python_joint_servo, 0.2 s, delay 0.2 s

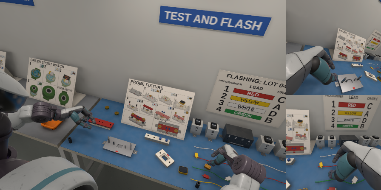R joints 33 42 13 99 61 -72 16, 698 -480 87, 7 47 -88, 99 -16 0, 18, tips 21 31 154, 23 85 155, 9 55 93. L joints 16 66 -15 137 38 -33 86, 535 171 130, 13 -78 -61, -98 -17 0, 8, tips 21 -38 154, 23 -78 155, 9 -54 93. Torso joints 460. Camera 50 -398 858, 72 37 -59, 49 -87 4
right.servo_j([0.581, 0.730, 0.221, 1.733, 1.073, -1.265, 0.286])
right.gripper.move(0.018)
right.move_thumb(0.021, 0.031, 0.154)
right.move_index(0.023, 0.085, 0.155)
right.move_middle(0.009, 0.055, 0.093)
left.servo_j([0.284, 1.144, -0.268, 2.387, 0.663, -0.571, 1.502])
left.gripper.move(0.008)
left.move_thumb(0.021, -0.038, 0.154)
left.move_index(0.023, -0.078, 0.155)
left.move_middle(0.009, -0.054, 0.093)
torso.move(0.460)

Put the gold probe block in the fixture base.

right.servo_j([0.560, 0.715, 0.218, 1.723, 1.057, -1.234, 0.275])
right.move_index(0.022, 0.084, 0.155)
right.move_middle(0.009, 0.055, 0.092)
left.gripper.move(0.007)
left.move_thumb(0.021, -0.038, 0.153)
left.move_middle(0.009, -0.054, 0.092)
